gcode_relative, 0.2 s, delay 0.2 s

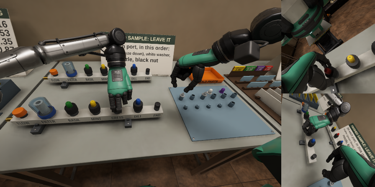R 371 -261 174, 0 0 -100, 82 57 0, 13, tips 15 27 124, 15 66 125, 6 44 74, -10 40 66, -22 39 60. L 427 -45 89, 1 1 -100, 99 -13 1, 31, tips 14 -23 124, 23 -70 125, 6 -69 124, -10 -40 65, -21 -39 59. Base. Head -19 36. Camera 150 -29 407, 67 -26 -69, -32 -95 5

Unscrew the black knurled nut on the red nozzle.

T1 G91 G1 X0.0 Y0.0 Z0.0 A0.0 B0.0 C0.0 S12.6
T2 G91 G1 X0.3 Y0.0 Z0.0 A-0.1 B0.1 C21.7 S13.7
T2 M100 (thumb) 0.6 -1.7 -0.7
T2 M100 (index) -0.5 3.4 -1.5
T2 M100 (middle) 0.4 2.7 -0.4
T2 M100 (ring) 0.0 0.0 -1.3
T2 M100 (little) 0.4 -0.6 -1.1
